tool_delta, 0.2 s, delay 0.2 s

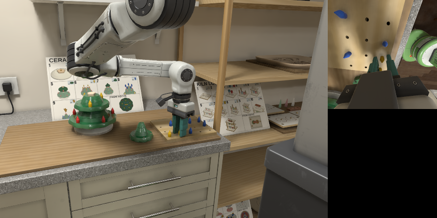R 69 407 896, 0 100 0, 66 0 -75, 25. Base. Camera 450, 1 34 94, 100 -2 0

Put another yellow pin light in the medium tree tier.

R500500499500500500494 B500500500
